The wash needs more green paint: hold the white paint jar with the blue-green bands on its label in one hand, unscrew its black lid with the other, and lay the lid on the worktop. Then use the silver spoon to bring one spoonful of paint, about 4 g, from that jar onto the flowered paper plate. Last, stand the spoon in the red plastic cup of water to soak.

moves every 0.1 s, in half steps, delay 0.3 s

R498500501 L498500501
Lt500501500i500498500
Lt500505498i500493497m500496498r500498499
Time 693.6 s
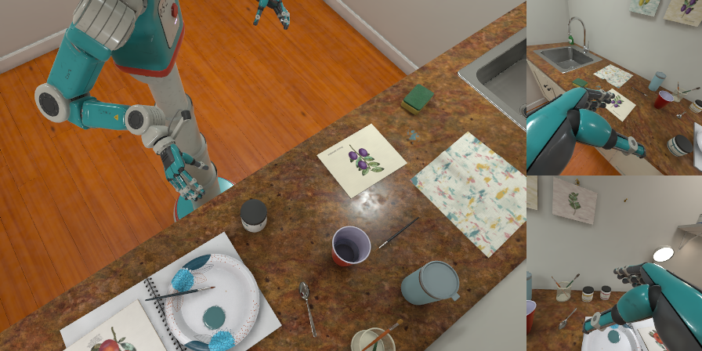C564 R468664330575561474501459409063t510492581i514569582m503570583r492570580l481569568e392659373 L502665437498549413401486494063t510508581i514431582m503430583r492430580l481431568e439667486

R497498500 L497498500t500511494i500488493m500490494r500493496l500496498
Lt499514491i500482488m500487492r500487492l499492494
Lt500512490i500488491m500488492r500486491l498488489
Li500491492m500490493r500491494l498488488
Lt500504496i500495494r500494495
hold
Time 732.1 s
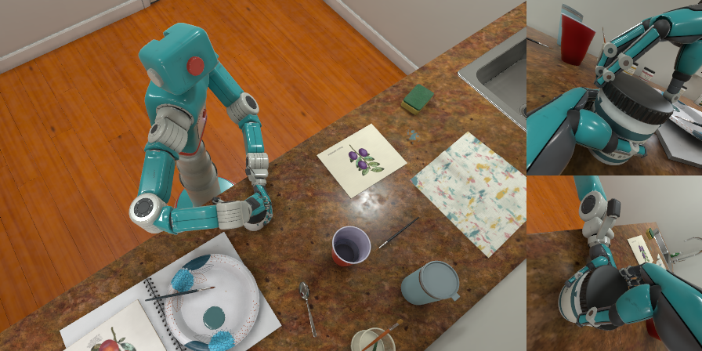C564 R490739342500600500565500576063t520494581i508571581m499568583r489565581l482563571e429714330 L491749341449519416415501552063t511508581i514432582m503433583r492432580l481431567e479746432

hold
hold
R495506504500480500500t484551490i506472503m507484499
R495506504500466500500 Lt497452494
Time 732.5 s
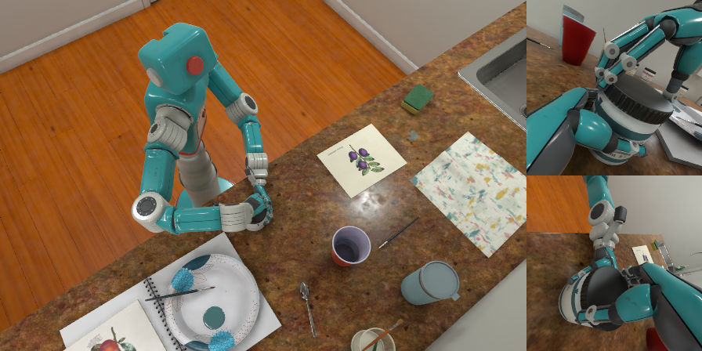C564 R490739342501600500557500582063t521495582i508570581m499568583r491566581l482563571e431713330 L491749341450519416414501551063t511508581i514432582m503433583r492432580l481431567e479746431

R495506504498460501500i504473503m507482500
R497506503498460501500
R496506501500460500500 Lt496453495m500517500r500511502
R494506502500462500500i502475502m507482499
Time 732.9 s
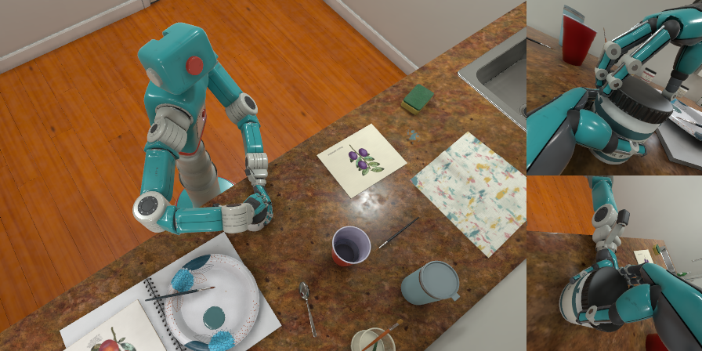C564 R490739342501600500550499587063t520495582i512569582m499569582r491566581l482563571e432712330 L491749341450519416414501551063t511507581i514432582m503433583r492432580l481431567e479746431

R495508504498474501500
Rt489552490i500477502m505483499
Rt493552490i497480502m502483500l499500500
Rt498552491i496482502m501484500r499487502
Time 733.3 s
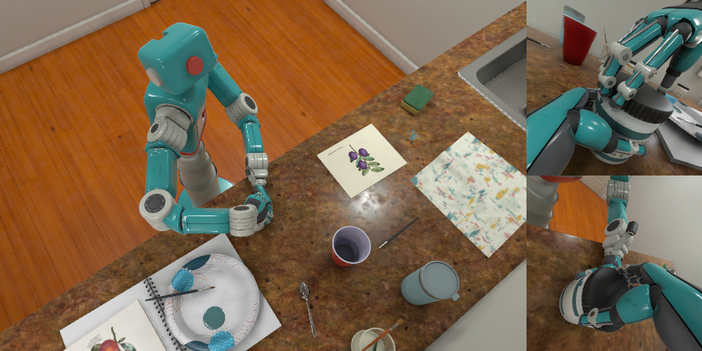C564 R490739342501600500528499596063t514494582i516569582m502570583r493568581l482563571e436710331 L491749341450519415414501551063t511507581i514432582m504432583r492432580l481431567e479746431

R503506503500496500500t502552492 Lt496454495i500525503m499519500r501512502
R503506503t505552493i495481502r498486502
Rt506552493i494481502m500484500r497486502l500499500
Rt507552493
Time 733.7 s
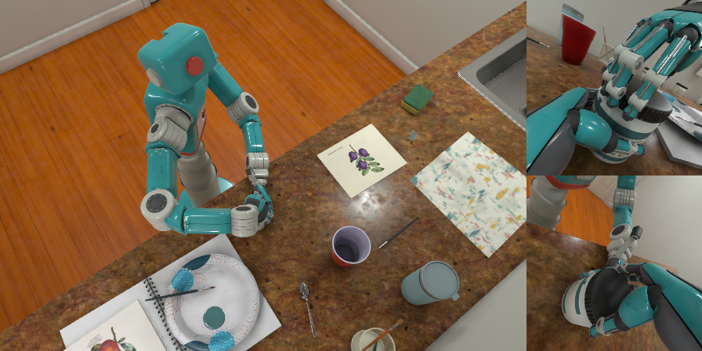C564 R489739342500600500524500597063t502493580i520566583m506570582r496570580l482564570e437710331 L491749341449519416415500552063t510506581i514431582m504432583r492431580l481431567e480746432

R500506503497490500500t507552493l501499500
R501504502497478500500t507552493i495480502m500484500
R500502500498462501500 Lt497455495m500519499r500513502
R499502498498448501500
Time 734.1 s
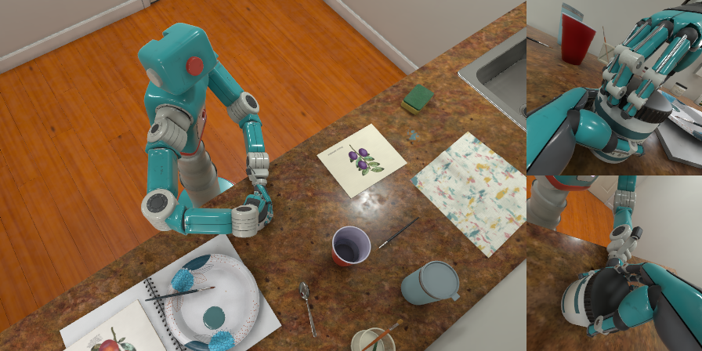C564 R489739342501600501523499597063t506492581i518567583m506570582r495569580l482563571e437709331 L491749342448519416415500553063t509506581i515429581m503432583r493430581l481431567e480745432

R499502498500440500500i496479502m501483500l502503499
R499500498499436498500e547482515
R499500498499434498500t497551492m502483500l502502499
R499500498500434500500l499501500
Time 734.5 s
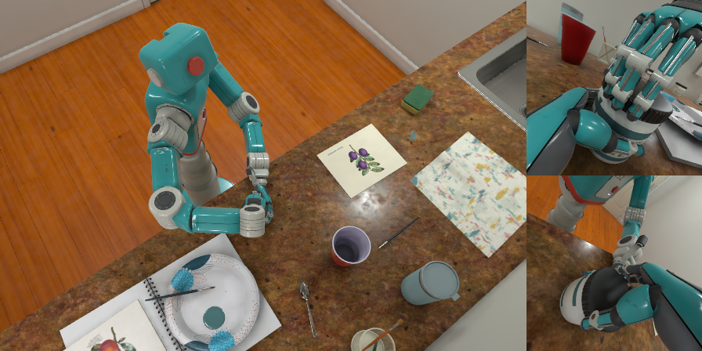C564 R490739341500600500498500600063t513493581i516568582m504570582r493568581l482561571e442708332 L491749341448519417415500553063t510507581i515430582m503432583r493431581l481431567e480746432

R500502500500434500500
R502500499500434500500t495550492m504482500e541488520 Lt498455495
R503500500500436500500e538480523
R501502502500440500500e534472524
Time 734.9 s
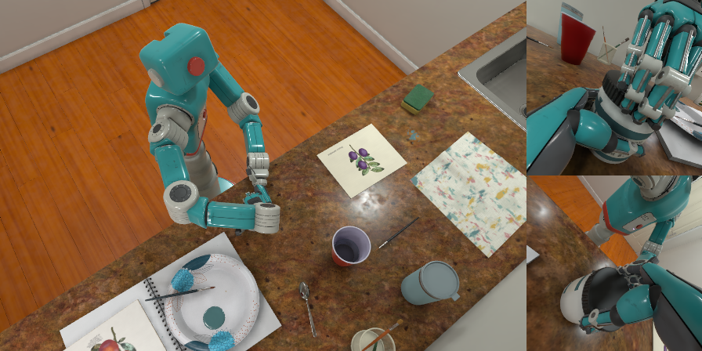C564 R490739340500600500454500589063t514494582i515569582m503570583r493568581l484563570e450705335 L491749341448519417415500553063t510507581i515430582m503432583r493431581l481431567e480746432

R501500502500454500500
R501500502502470499500t495550492i498478503r501486502e519484515
R500502503502484499500
Lt499455495m499519499
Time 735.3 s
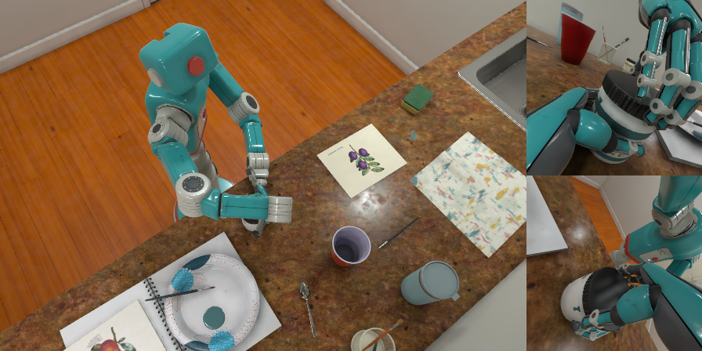C564 R490739340500600500420500560063t513494582i515569582m504570583r493569581l482564570e457701338 L491749341448519417415500553063t510507581i515430582m503432583r493431581l481431567e480746432

hold
hold
R497498503
hold
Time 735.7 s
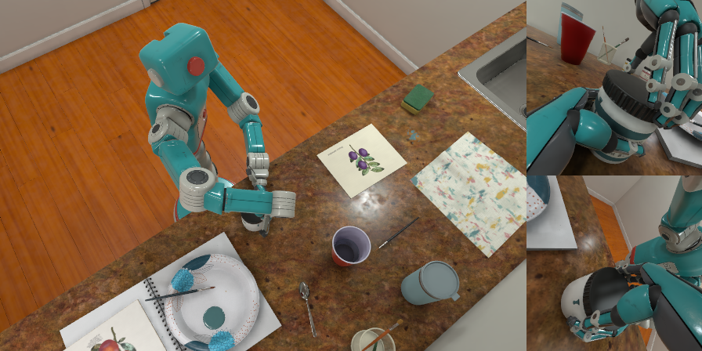C564 R491739339500600500413500548063t511494582i516570582m504571583r494570581l482564570e458699340 L491749341448519417415500553063t510507581i515430582m503432583r493431581l481431567e480746432

hold
hold
R497498503
hold
Rt500549493i496478503
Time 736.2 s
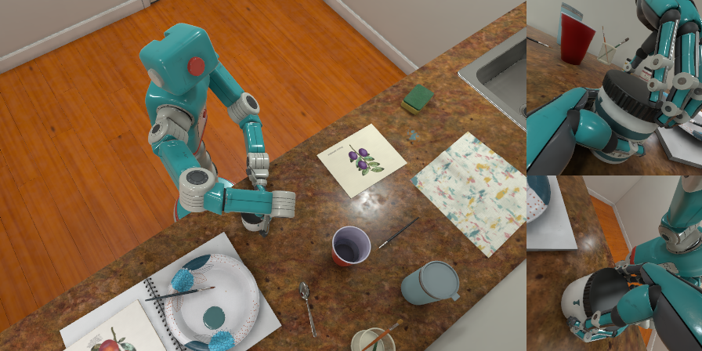C564 R491738339500600500413500548063t510494582i516570582m504571583r494570581l482564570e458699340 L491749341448519417415500553063t510507581i515430582m503432583r493431581l481431567e480746432

R498498504500500500500
R497498503
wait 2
Rt502549493r500485502
Rt501540497i497482503m501484500r500490502 Lt500455496i498526503m500520500r501514502
Rt500515502i498494502m501494501r500495501
Rt500499500i500501500m500501500r500501500l500501500
Rt499497499i500503498m501503498r500503498l500503499
Rt499496498i500504497m501505497r500505497l500504498
Rt500491495i499511493m500509493r500507495l500513491
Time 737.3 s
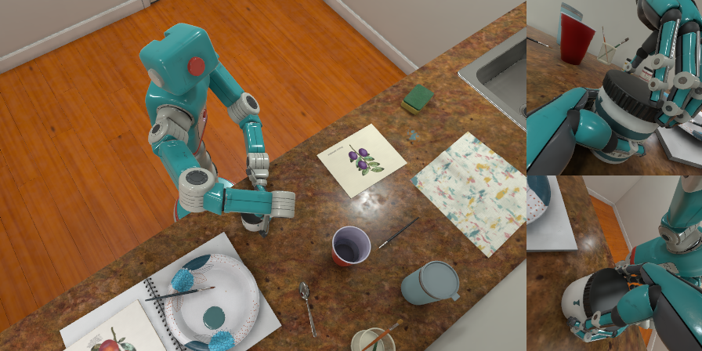C564 R490738339500600500413500549063t510494582i516570582m504571583r493570581l482564570e458698340 L491749341448519417415500553063t510507581i514430582m504432584r493431581l481431567e480746432

Rt500491495i498511491m499507495r499507496
Rt501494497i497510492m498503498r499504497
Ri498499499l499503498
hold
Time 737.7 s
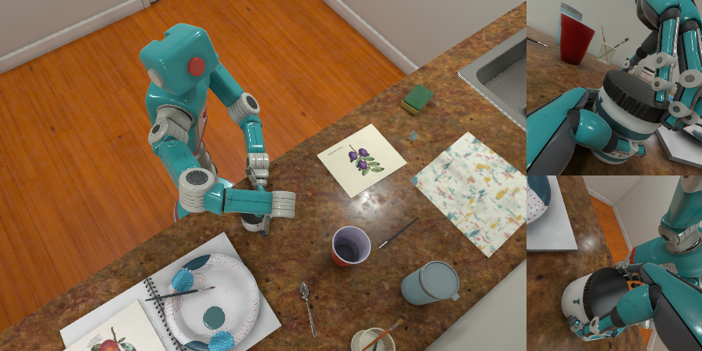C564 R490738339500600500412500548063t509489580i517575580m505577580r493575578l482569567e458698340 L491749341448519417415500553063t511507581i514430582m504433584r493432581l481431567e480746432

Rt501500500
R499502508500510500500t498500500i500498502m500499500
R502504511500524500500t499500500
R501502510500546500500e495520491
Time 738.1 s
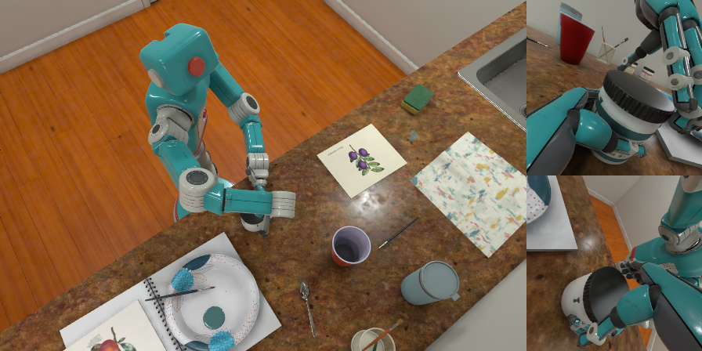C564 R491738339500600500412500548063t510483577i514581575m503580577r492579575l481577561e458698340 L491749341448519417415500553063t511507581i514431582m504433584r493432581l481431567e480746432

R497500508500568500500e484524482
R495500507500580500500
R495500507500584500500
R495498504500586500500
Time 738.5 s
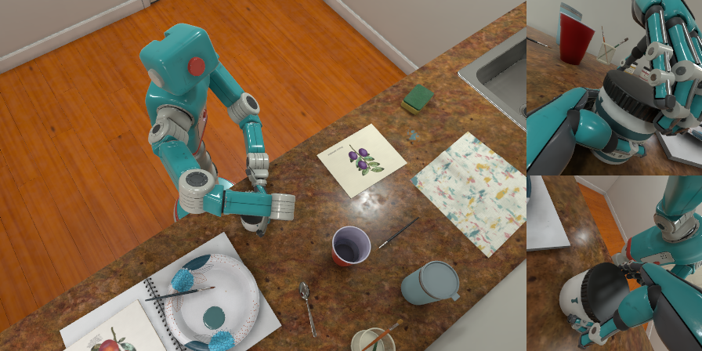C564 R491739340500600500423500563063t509483577i514579577m503579577r492579575l481577561e457700339 L491749341448519417415500553063t511507581i514431582m504433584r493432581l481431567e480746432

R495498504500586500500
R495498507500586500500
R495498507500588500500
R497498505500588500500
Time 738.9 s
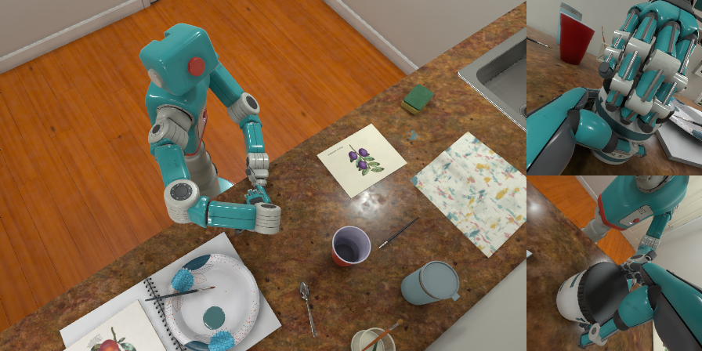C564 R491739341500600500473500596063t509483577i514579577m503579577r492579575l481577561e448704334 L491749341448519417415500553063t511508581i514431582m504433584r493432581l481431567e480746432

R498500504500586500500 Li499524503m499518499r499513502
R498500504500586500500t501500500
R498498507500586500500
R498498507500586500500
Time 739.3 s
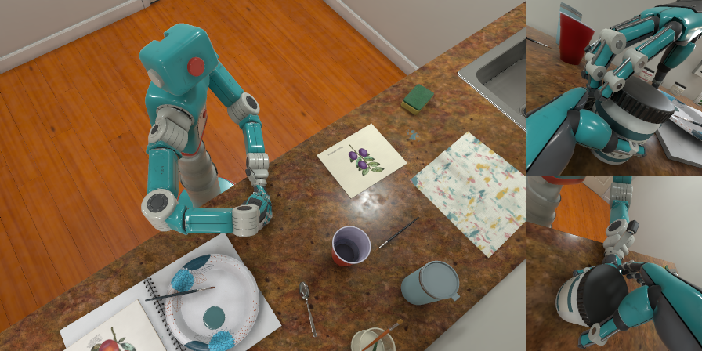C564 R491739342500600500536500593063t509483577i514579577m503579577r492579575l481577561e435710331 L491749341448519417415500553063t511508581i514431582m504433584r493432581l481431567e480746432

R500498506502588499500
R500498503502588499500
R500498503500586500500
R500500503501586502500
